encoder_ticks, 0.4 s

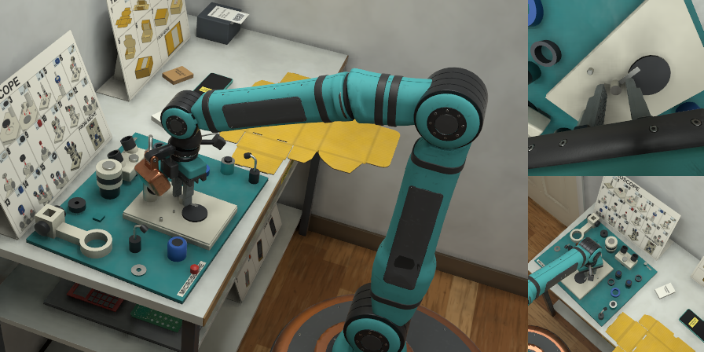R joints 9 -6 120 0 66 -60, 557 -80 51, 0 0 -100, -77 63 0, 29. Camera 249 1182 1158, 8 -78 -62, -98 -18 10
2151,1977,3414,2047,2801,1368,29

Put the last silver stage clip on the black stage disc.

2153,1963,3397,2047,2831,1366,29
